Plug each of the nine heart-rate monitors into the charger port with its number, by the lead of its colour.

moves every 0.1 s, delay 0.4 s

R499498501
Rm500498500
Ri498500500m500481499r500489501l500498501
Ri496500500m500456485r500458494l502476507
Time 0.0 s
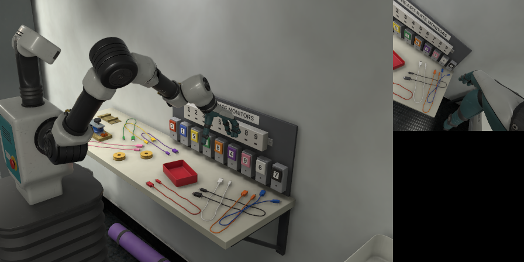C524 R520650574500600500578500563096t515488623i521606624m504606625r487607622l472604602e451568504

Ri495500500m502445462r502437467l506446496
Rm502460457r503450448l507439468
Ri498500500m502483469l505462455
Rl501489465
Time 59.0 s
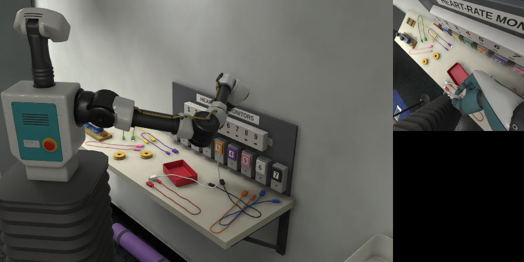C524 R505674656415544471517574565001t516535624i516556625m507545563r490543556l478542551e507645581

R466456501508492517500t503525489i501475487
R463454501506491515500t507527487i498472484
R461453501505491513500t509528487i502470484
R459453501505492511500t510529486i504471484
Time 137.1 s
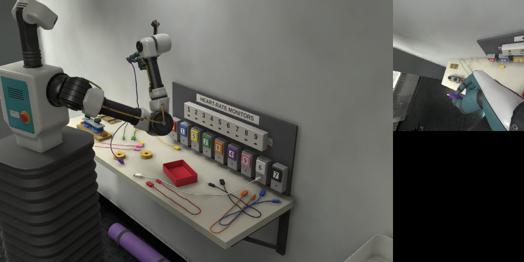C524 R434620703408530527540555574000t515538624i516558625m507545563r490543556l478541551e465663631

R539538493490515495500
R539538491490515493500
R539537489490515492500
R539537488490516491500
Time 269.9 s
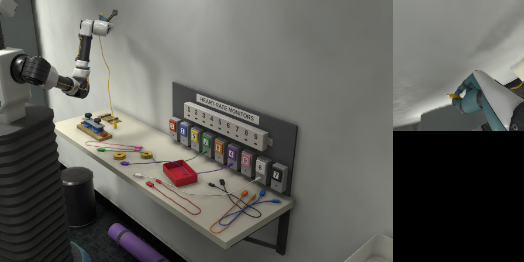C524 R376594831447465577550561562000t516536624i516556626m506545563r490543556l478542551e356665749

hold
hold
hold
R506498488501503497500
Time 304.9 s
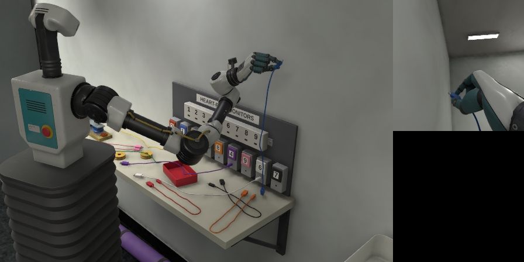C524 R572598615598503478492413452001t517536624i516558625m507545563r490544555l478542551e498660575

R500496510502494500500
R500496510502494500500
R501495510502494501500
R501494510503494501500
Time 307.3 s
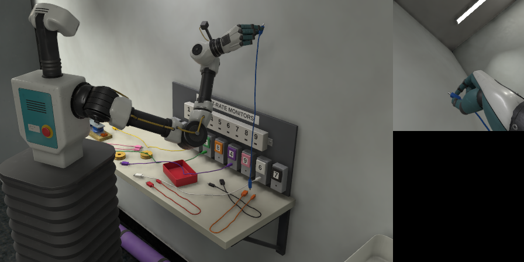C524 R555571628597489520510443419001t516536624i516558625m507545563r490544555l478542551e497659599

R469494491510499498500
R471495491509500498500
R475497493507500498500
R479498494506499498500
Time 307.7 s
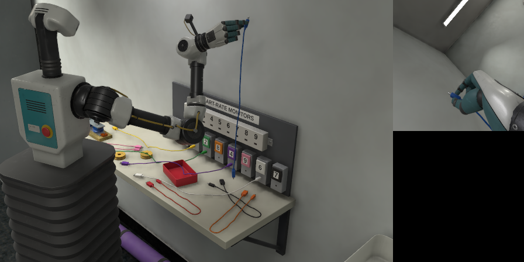C524 R541565624596481519509457410001t516536624i516558625m507545563r490544555l478542551e494660608

R483499495505499499500
R487499495504499499500
R490498496503500499500
R493498498502500499500
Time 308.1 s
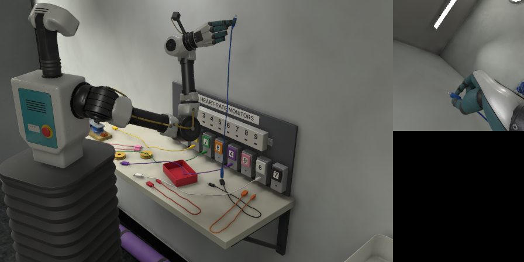C524 R531564621595476518509468406001t516536624i516558625m507545563r490544555l478542551e491660616

R496498499
hold
hold
hold
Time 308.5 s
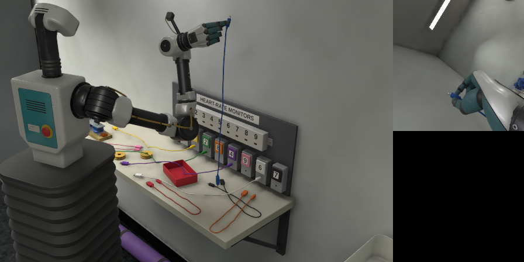C524 R527564620595474517510472404001t516536624i516558625m507545563r490544555l478542551e489661619

hold
R497498500
hold
R497498499
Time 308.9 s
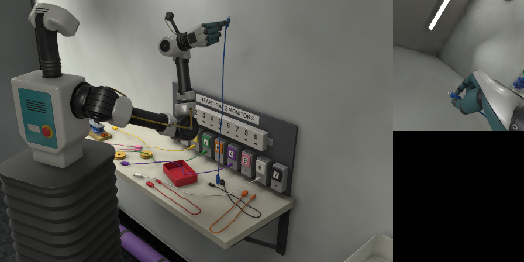C524 R526564619595474517510473404001t516536624i516558625m507545563r490544555l478542551e489661619

hold
hold
R498498500
hold
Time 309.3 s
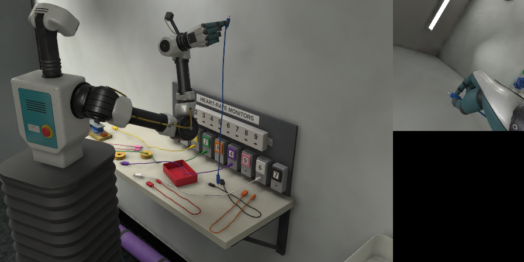C524 R526564619595474517510473404001t516536624i516558625m507545563r490544555l478542551e488661619

B502505500
B506513500
B510522500
B513530500
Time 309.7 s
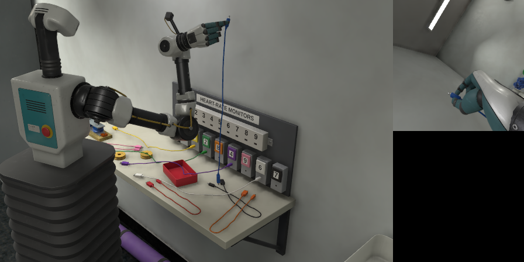C524 R526564619595474517510473404001t516536624i516558625m507545563r490544555l478542551e489661619

B516539500
B519546499
B522551499
B525557499
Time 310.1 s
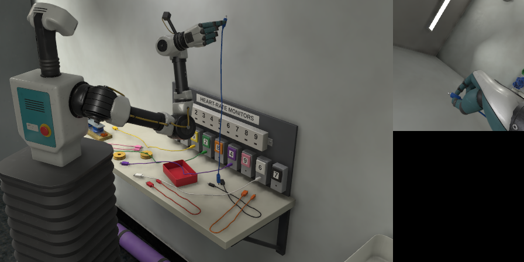C524 R522565623595474517510473404001t516536624i516558625m507545563r490544555l478542551e485661624

B526561500
B527564500
B528566500
B530569499
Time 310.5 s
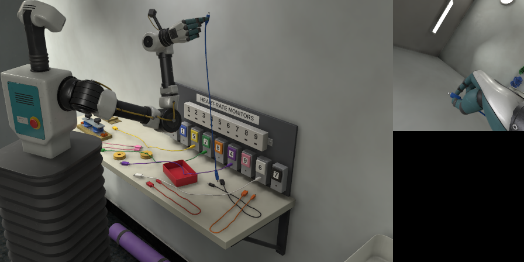C524 R507564639595473517509473404001t516536624i516558625m507545563r490544555l478542551e472661638

B529568499
B529568499
B528564500
B527561500
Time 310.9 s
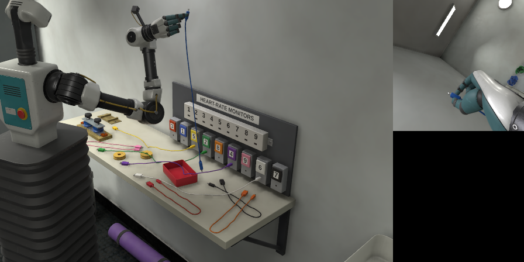C524 R488564661595473517509473404001t516536624i516558625m507545563r490544555l478542551e453661658

B525558500
B522552499
B519546499
B516538499
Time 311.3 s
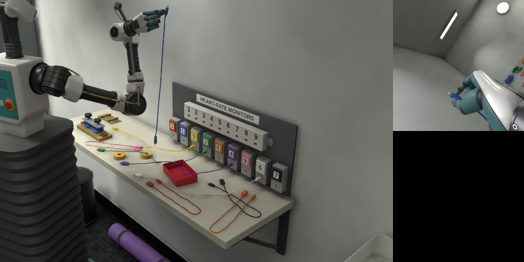C524 R468564683595473517509473404001t516536624i516558625m507545563r490544555l478542551e434661680

B513531500
B510523500
B506514500
B503506500
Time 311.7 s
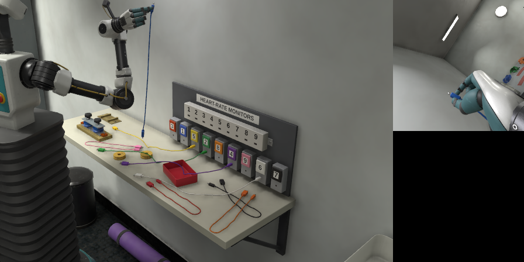C524 R453564700595474516509473404001t516536624i516558625m507545563r490544555l478542551e418661697

hold
hold
hold
hold
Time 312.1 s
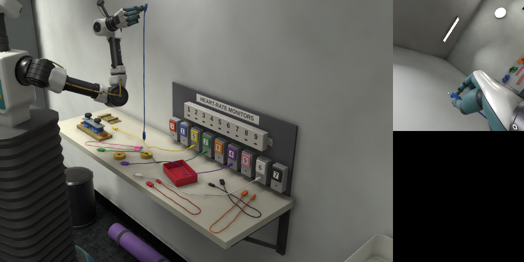C524 R447564707595473516509473404001t516536624i516558625m507545563r490544555l478542551e411661705

hold
hold
hold
hold
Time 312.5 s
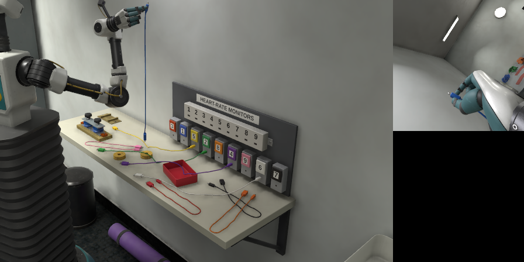C524 R448565706595474516509473404001t516536624i516558625m507545563r490544555l478542551e410661706

hold
hold
hold
hold
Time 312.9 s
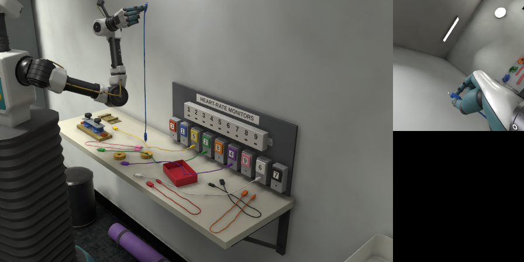C524 R447564707595473516509473404001t516536624i516558625m507545563r490544555l478542551e410661707

hold
R498498499
hold
hold
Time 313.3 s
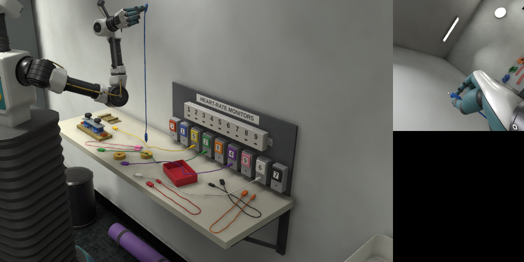C524 R447564706595474516509473404001t516536624i516558625m507545563r490544555l478542551e410661706

R497498501
R497498502501499500500
R496498503501497499500
R495498504501496499500
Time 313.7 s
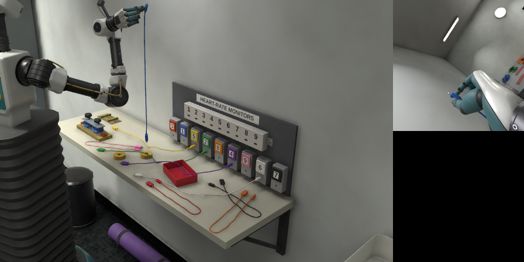C524 R447564706595474516509473404001t516536624i516558625m507545563r490544555l478542551e410661706

R494498505501495499500
R494498506502494499500
R493498507503493499500
R492499509504491499500
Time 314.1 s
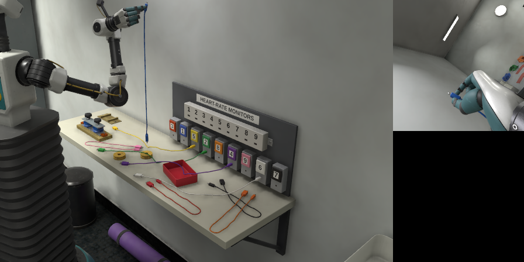C524 R447564707595473518510474404001t516536624i516558625m507545563r490544555l478542551e409661707

R490499511504490499500
R490498512504489499500
R489498514504487498500t503512497i502486495
R488498516505486498500
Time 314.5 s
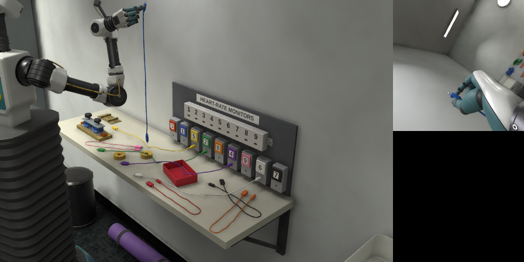C524 R446564710593471524518476405001t516536624i516558625m507545563r490544555l478542551e407662710

R487499517506485499500
R486498518506484499500
R486499520506482499500
R485499522506482499500
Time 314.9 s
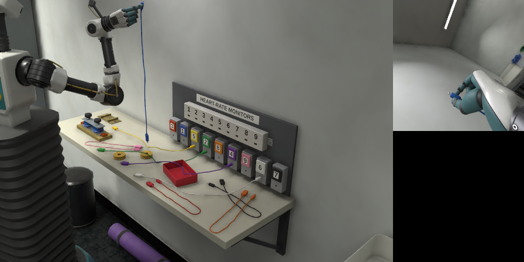C524 R442564716586468539534481408001t516536624i516557625m507545563r490544555l478542551e403663716

R485499522506482499500
R485499523506482499500
R485499524506481500500
R485499525506481501500
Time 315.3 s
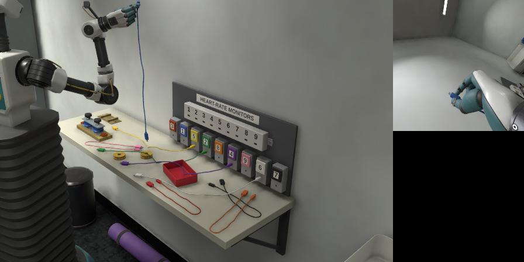C524 R437564725575463555555488417001t517535625i516557625m507545563r490544555l478542551e395664723

R484498526506481501500
R483498527505481501500
R483499528505481501500
R483499529504481501500
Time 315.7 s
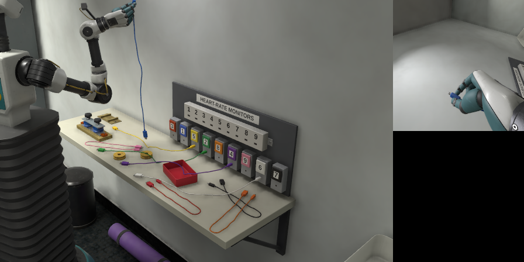C524 R431564735559457568574495433001t517535625i516557625m507545563r490544555l478542551e386665730

R484499531504481502500
R484498532503481502500
R484499534502481503500
R483499536502481503500
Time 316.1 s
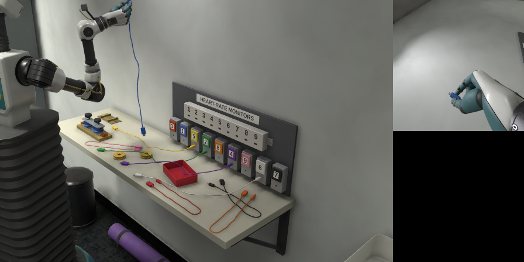C524 R424564747541452578589500454001t517535625i516557625m507545563r490544555l478542551e377665736

R483499538501481504500
R484498540500481504500t501513496i502487495
R485498541500481504500t502514495i503485494r499500500
R485500542499481505500t502518493i503482492
